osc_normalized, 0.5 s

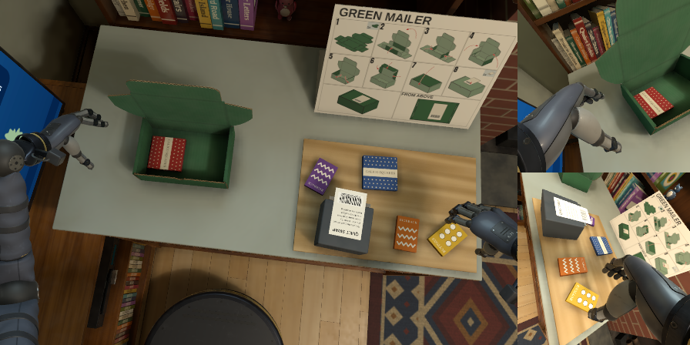R 486 -580 284, 0 0 -100, 72 69 0, 77, tips 15 1 125, 21 93 125, 4 93 125, -12 93 122, -28 94 107. L 604 294 288, -2 -34 -94, -100 7 0, 93, tips 15 8 124, 21 -98 126, 4 -102 126, -12 -103 122, -28 -100 105. Base. Camera 351 -127 1214, 24 3 -97, 11 -99 0

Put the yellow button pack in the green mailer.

[0.011, -0.016, -0.441, 0.002, -0.001, 0.024, -0.60, 0.000, 0.000, 0.000, 0.000, 0.000, 0.000, 0.000, 0.000, 0.000, 0.000, 0.000, 0.000, 0.000, 0.000, 0.000, 0.000, 0.000, 0.000, 0.000, 0.000, 0.000, -0.95, 0.000, 0.000, 0.000, 0.000, 0.000, 0.000, 0.000, 0.000, 0.000, 0.000, 0.000, 0.000, 0.000, 0.000, 0.000, 0.000, 0.000, 0.000]
